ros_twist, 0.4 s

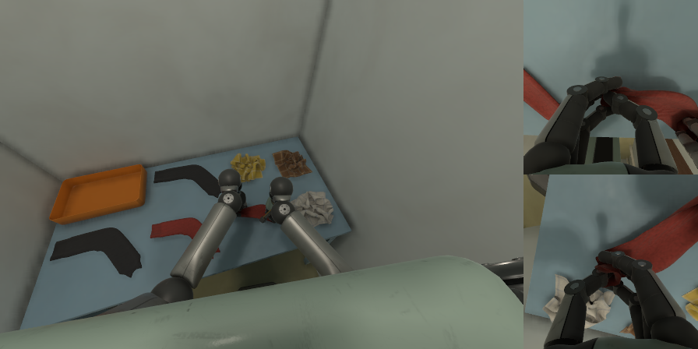R 440 -122 864, 2 0 -100, 74 67 2, 0, tips 0 -3 144, 23 -8 142, 0 15 149, -23 -10 141. L 490 42 864, 0 1 -100, 8 -100 -1, 0, tips 0 -2 140, 23 6 141, 0 -16 149, -23 7 140. Base. Head -9 54. Camera 126 -12 1624, 57 -9 -81, -15 -99 0

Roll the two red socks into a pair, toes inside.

right_twist: {linear: {x: -0.001, y: 0.000, z: 0.045}, angular: {x: 0.00, y: 0.01, z: 0.00}}
right_gripper: {position: 0.000}
right_thumb: {thumb_x: 0.000, thumb_y: 0.000, thumb_z: 0.000}
right_index: {index_x: 0.000, index_y: 0.000, index_z: 0.000}
right_middle: {middle_x: 0.000, middle_y: 0.000, middle_z: 0.000}
right_ring: {ring_x: 0.000, ring_y: 0.000, ring_z: 0.000}
left_twist: {linear: {x: 0.000, y: 0.002, z: 0.045}, angular: {x: 0.00, y: 0.00, z: 0.00}}
left_gripper: {position: 0.000}
left_thumb: {thumb_x: 0.000, thumb_y: 0.000, thumb_z: 0.000}
left_index: {index_x: 0.000, index_y: 0.000, index_z: 0.000}
left_middle: {middle_x: 0.000, middle_y: 0.000, middle_z: 0.000}
left_ring: {ring_x: 0.000, ring_y: 0.000, ring_z: 0.000}
cmd_vel: {linear: {x: 0.000, y: 0.000}, angular: {z: 0.000}}
head: {pan: 0.00, tilt: 0.00}
